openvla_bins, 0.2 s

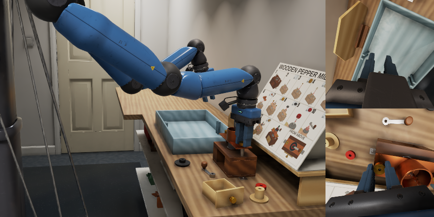R 275 113 1196, -3 97 24, -52 -22 83, 26. L 200 -46 1526, 27 94 20, -89 32 -33, 25. Base. Camera 505, 2 -97 -23

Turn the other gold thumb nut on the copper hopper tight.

128 128 128 124 210 148 41 128 128 128 128 128 128 69 128 128 128
